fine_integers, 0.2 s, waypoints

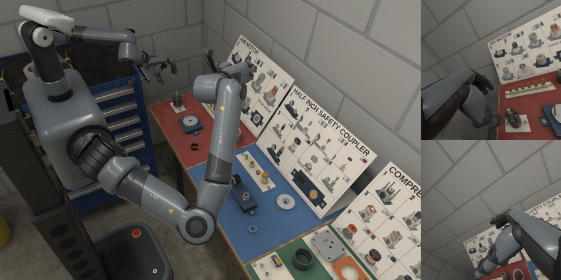R 550 -104 1286, 33 89 -32, 93 -36 -5, 96, tips 17 -13 122, 29 106 123, 6 107 125, -18 107 121. L 508 322 1002, 28 -13 -95, -93 -29 -23, 59, tips 17 -9 124, 27 -85 125, 6 -85 125, -13 -40 67. Base. Camera 29 -845 1861, 36 60 -71, 86 -52 0
54995,-10411,128622,-17611,-11561,-12172,9600,1684,-1271,12193,2906,10595,12350,560,10699,12462,-1797,10678,12109,50833,32182,100242,-24255,18329,-4762,5901,1707,-921,12367,2702,-8490,12481,560,-8454,12463,-1311,-4034,6695,0,0,0

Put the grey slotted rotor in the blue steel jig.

54912,-10391,128656,-17593,-11571,-12176,9600,1682,-1267,12195,2905,10593,12351,560,10697,12462,-1797,10676,12109,51542,31706,97647,-23912,19023,-4224,5911,1712,-874,12366,2719,-8466,12481,560,-8484,12459,-1313,-4037,6717,-2,0,0
